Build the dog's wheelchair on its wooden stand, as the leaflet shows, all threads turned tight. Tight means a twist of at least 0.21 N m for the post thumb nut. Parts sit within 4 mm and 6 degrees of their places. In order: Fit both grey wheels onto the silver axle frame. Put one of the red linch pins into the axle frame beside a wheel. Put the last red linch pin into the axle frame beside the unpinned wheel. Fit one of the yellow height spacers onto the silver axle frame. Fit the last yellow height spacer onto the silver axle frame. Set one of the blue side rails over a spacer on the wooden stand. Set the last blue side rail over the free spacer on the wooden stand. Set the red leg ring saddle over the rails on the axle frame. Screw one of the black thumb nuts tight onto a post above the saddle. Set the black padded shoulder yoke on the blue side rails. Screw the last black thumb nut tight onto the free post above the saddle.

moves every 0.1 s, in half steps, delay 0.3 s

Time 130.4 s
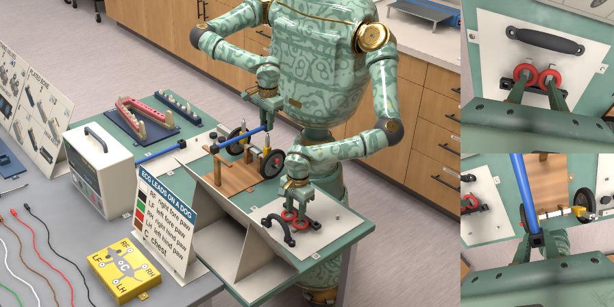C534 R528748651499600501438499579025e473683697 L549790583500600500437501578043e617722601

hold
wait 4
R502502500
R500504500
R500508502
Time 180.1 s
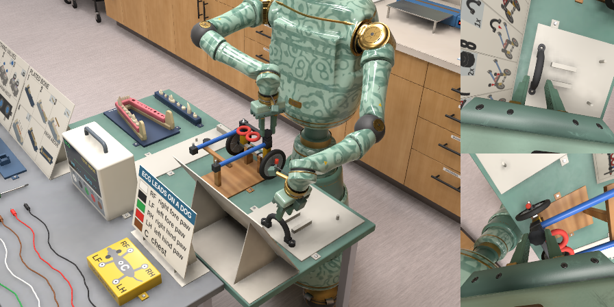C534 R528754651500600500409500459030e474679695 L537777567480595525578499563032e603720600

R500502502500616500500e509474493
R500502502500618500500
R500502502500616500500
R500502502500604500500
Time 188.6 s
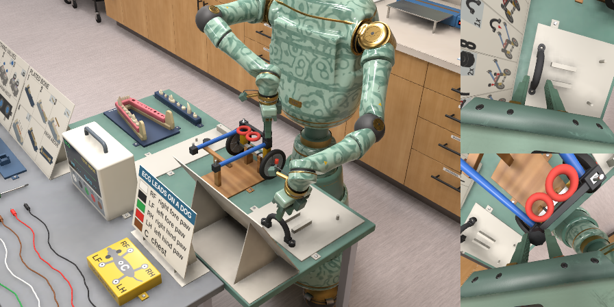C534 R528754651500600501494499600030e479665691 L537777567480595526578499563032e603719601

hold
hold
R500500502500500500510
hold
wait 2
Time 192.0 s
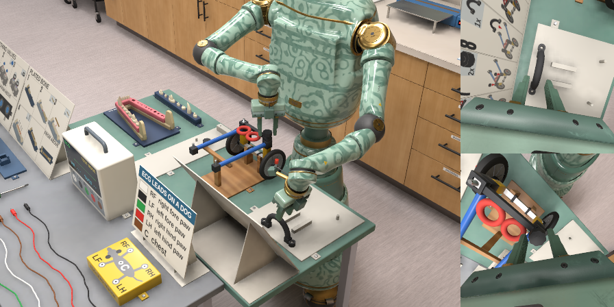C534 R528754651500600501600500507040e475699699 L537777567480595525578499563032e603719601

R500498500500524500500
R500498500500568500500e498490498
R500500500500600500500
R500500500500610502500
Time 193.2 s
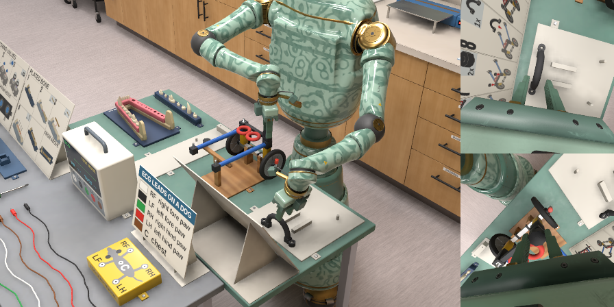C534 R528755651500600500506500400030e474689697 L537777567480595525578499563032e603719601

R500500502500610500500
R500500502500612500500
R500500502500612500500
R500500502500612500500
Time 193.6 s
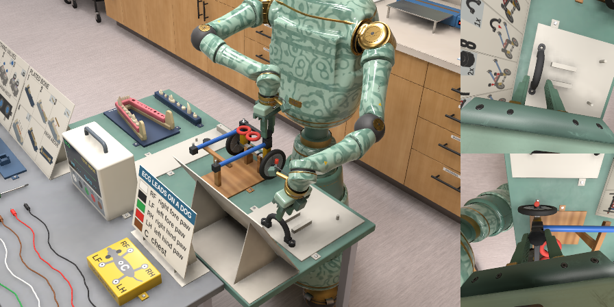C534 R528755651500600500438500422030e474683696 L538777567480595526578499563032e603719601

R500500502500610500500
R500500502500610500500
R500500502500606500500e507476493
R500500502500594500500
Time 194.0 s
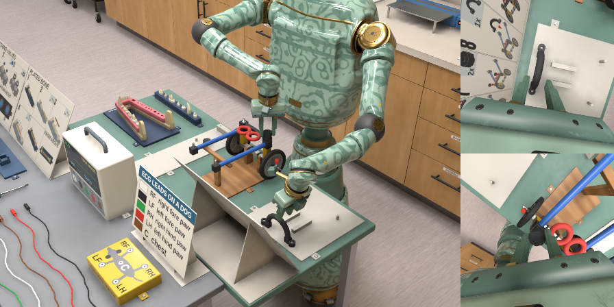C534 R528755651500600500400500504030e475677694 L537777567480595525578499563032e603719601

R500500502500586500500
R500500502500584500500
R500500502500566500500
R500500502500534500500
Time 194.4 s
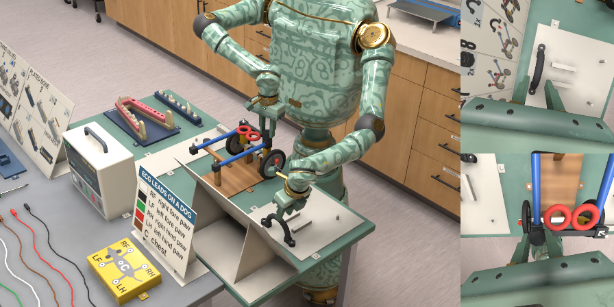C534 R528755651500600500429500570030e477671692 L537777567480595526578499563032e603720601

hold
hold
R500500500500500500510
R500498500
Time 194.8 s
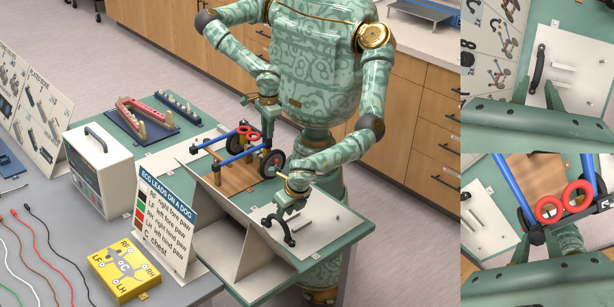C534 R528755651500600500459500591030e478667692 L537777567480595526578499563032e603719601

R500480500500498500500
R497462506500490500500
R477458533500470500500
R454464561500448500500
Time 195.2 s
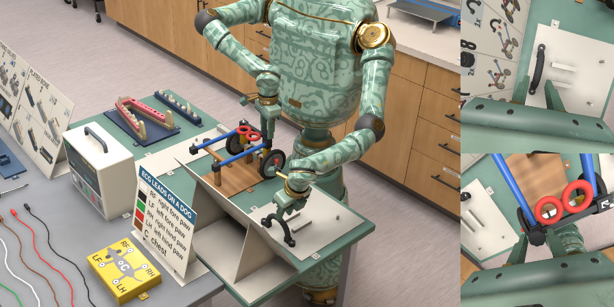C534 R528755651500600500459500591040e478667692 L537777567480595525578499563032e603719601

R436480585500432500500e429504588
R426496598500424500500e426520606
R421504601502420500500e430526621
R423510601502418500500
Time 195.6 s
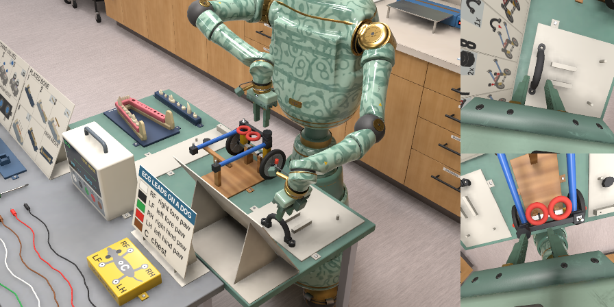C534 R523747657500600500441500581040e472662699 L538777567480595526578499563032e603719601

R428524598502418500500
R430540594502418502500
R436560585500418502500
R443578576500420502500
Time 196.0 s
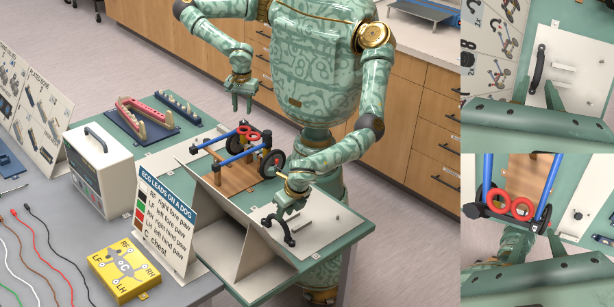C534 R505748680501600499404501528040e457668725 L537777567480595526578499563032e603719601

R448590571502420502500
R451594569502420502500
R451594565500422500500
R453592563500426500500
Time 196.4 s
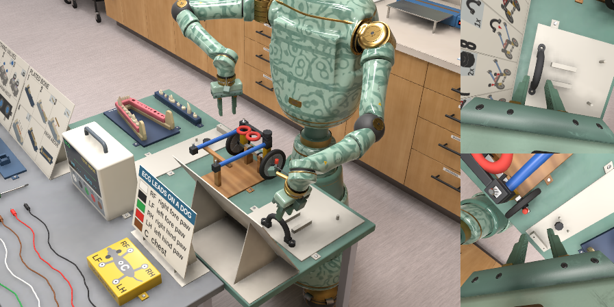C534 R491762698501600499405500468040e453679751 L537777567480595525578499563032e603719601

R459580554500436502500
R469564544500448502500
R482546525500468502500
R492532511500486502500
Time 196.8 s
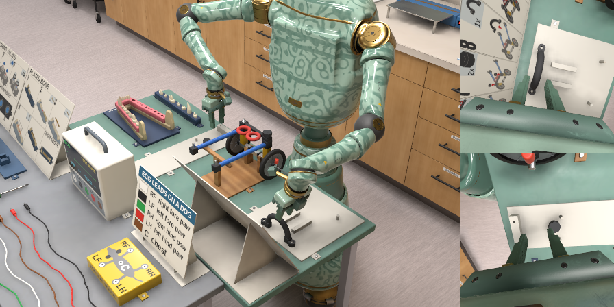C534 R482780710501600500432501426040e455688766 L537777567480595525578499563032e603719601

R498516502500496500500
hold
hold
hold
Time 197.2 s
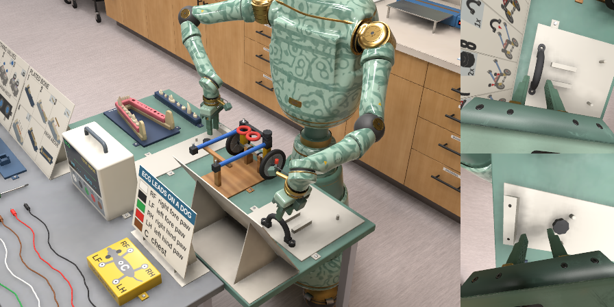C534 R477791716500600500453500412040e457691768 L537777567480595525578499563032e603719601

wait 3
R497500493500514500500 L502514500
R492502485500532500500 L502530500
R486504473500554500500e496504477 L500538502
R483504465500570500500e495506471 L500538502
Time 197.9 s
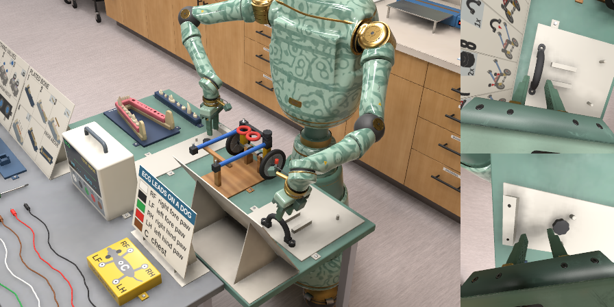C534 R477792716500600500454500411040e457692768 L537777567480595525578499563032e603719601

R482502463500574500500e495506471 L500530500
R483504467500568502500 L500518500
R488510476500550502500 L500506500
R492518485500532500500 L502502500500500502468
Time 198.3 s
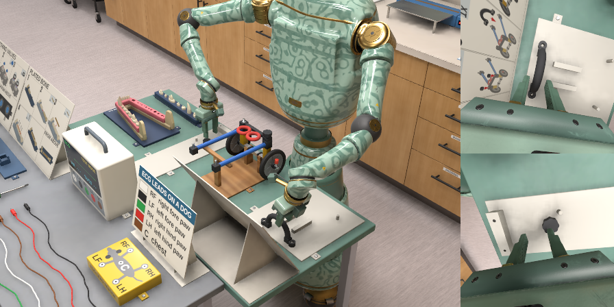C534 R475792712500600500430500429040e456693764 L537783568480595526578499563032e600721602

R497520493500516500500
R500516498 L502498500500500500500
R500508500
R500502500500500500460
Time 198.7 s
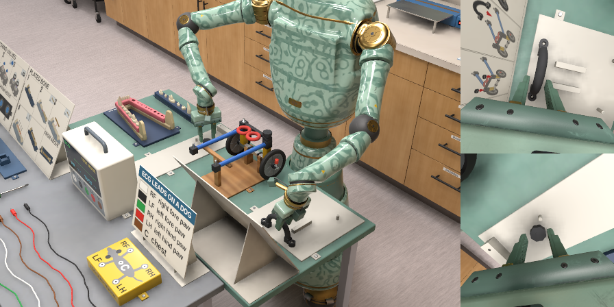C534 R471795705500600500405500468040e455695759 L537787568480595526578500563018e600721603

hold
hold
hold
hold
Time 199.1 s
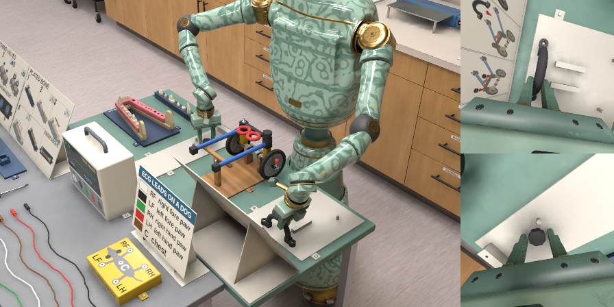C534 R471797704500600500404500470040e456697758 L538787567480595526578500563017e600722603

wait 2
R502472500500498500500 L500468500
R502444498500492500500 L497434504
R512426490500468500500 L492402515
R523420483500440500500 L485382528
R525422480500424500500 L480372537
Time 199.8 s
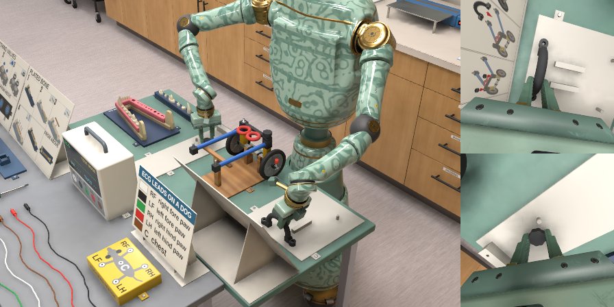C534 R471795704500600500405500470030e456695759 L538785567480595525578500563017e601721602

R528426476500420500500 L479374543
R530428476502418500500 L479384541
R530428476502418500500e492458476 L482400536
R530428476500420500500 L486428526
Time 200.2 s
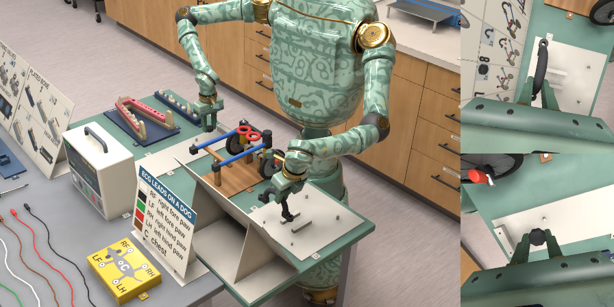C534 R475778701500600500423499437030e454688760 L534761573480595525578500563017e606716598

R530432474500420500500 L491454517
R535438473502420500500 L497478508
R539446472502420498500 L500492502
R546456467500420498500
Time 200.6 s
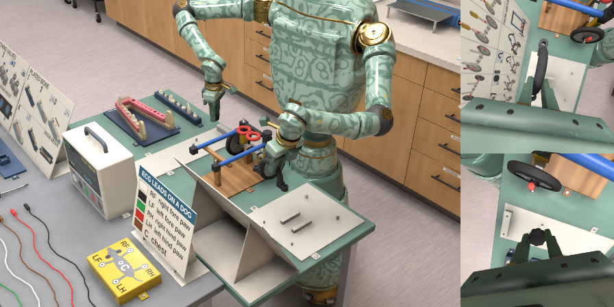C534 R481765697499600500466500406030e453679756 L531742579480595525578500563017e605707593

R552464464500420500500
R557474458500420500500
R562484457500420500500
R559496459500428498500
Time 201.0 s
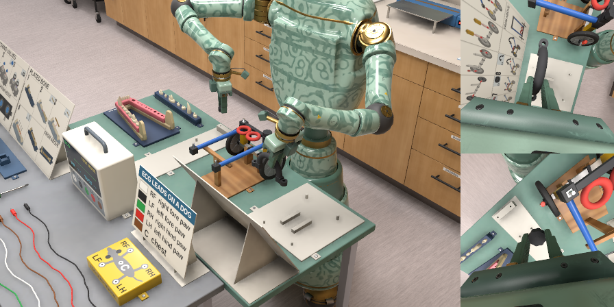C534 R489752691500600500526500403030e452674747 L530738581480595526578499563017e605706593

R552504464498440498500
R536512475498462500500
R520518487498484500500
R509514495500496500500
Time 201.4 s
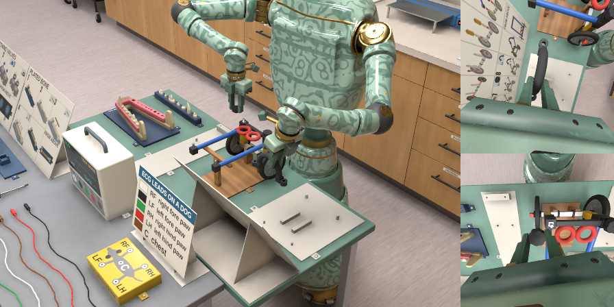C534 R503747681499600501580501440030e455673731 L530738581480595526578499563017e605706593

hold
hold
hold
hold
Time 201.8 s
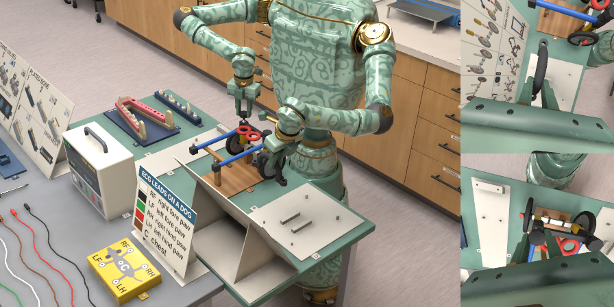C534 R508750677500600500589500455030e457677724 L530738581480595526578499563017e605706593

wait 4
R500500500498506498500
R500504500498518498500
R500506502500526500500
R500506502500528502500
R500506500500530500500
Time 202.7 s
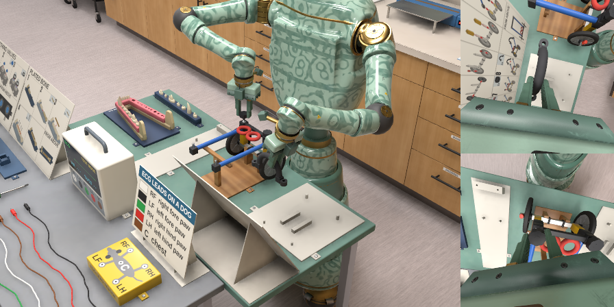C534 R508751677500600500588500453030e457677724 L530738581480594526578499563017e605706593

R500508500500530500500
R500508500500528500500
R500506502500528500500
R500504502500522500500
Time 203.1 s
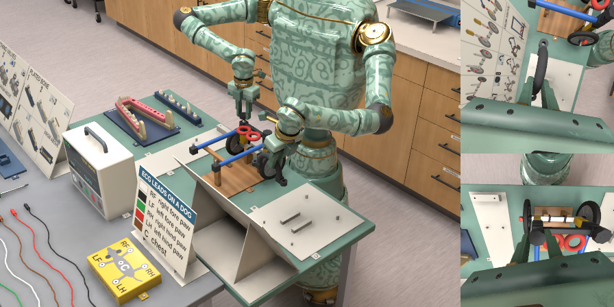C534 R508752677500600500577500436030e457677724 L530738581480594526578499563017e605706593

R502502502
hold
hold
R500500502500546500500
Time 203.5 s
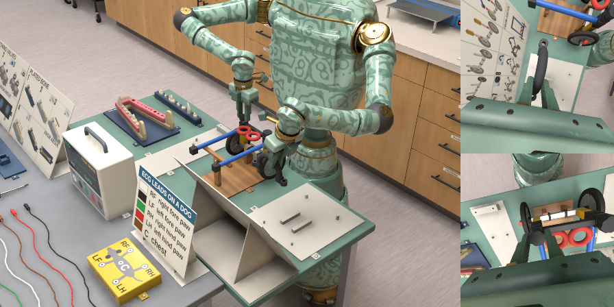C534 R508754677500600500564499423030e457677724 L530738581480594526578499563017e605706593

R500500502502592500500
R500500502502608500500
R500500502500610500500
R500500502500612500500
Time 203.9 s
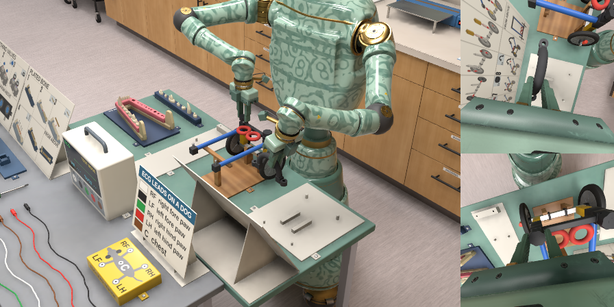C534 R508754677500600500551500414030e457677723 L530738581480594526578499563017e605706593

R500500502500610500500
R500500502500610500500
R500500502500610500500
R500500502500610500500
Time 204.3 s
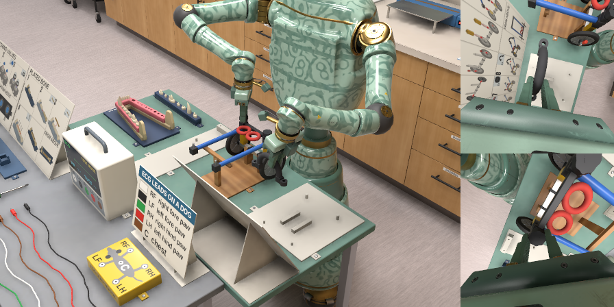C534 R508754677500600500472500404030e457673721 L530738581480594526578499563017e605706593

R500500502500610500500
R500500502500610500500
R499500504500610500500
R501500504500610500500
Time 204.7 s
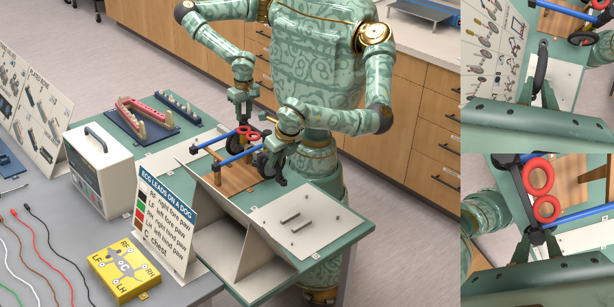C534 R508754677500600500411500455030e458669720 L530738581480594526578499563017e605706593

R502500502500610500500
R502500502500610500500
R500500502500612500500
R500500502500612500500
